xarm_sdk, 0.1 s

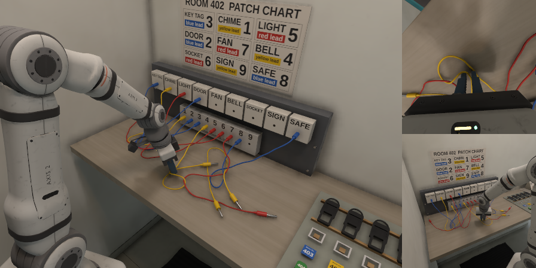R 459 -121 26, 17 -20 -97, 77 64 1, 11. Camera -184 -403 608, 81 23 -53, 29 -96 2
arm.set_servo_cartesian([458.9, -120.7, 25.8, 179.5, 15.1, 129.6])
arm.set_gripper_position(88)

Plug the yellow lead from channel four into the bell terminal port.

arm.set_servo_cartesian([458.7, -121.0, 25.9, 179.5, 15.1, 129.6])
arm.set_gripper_position(152)
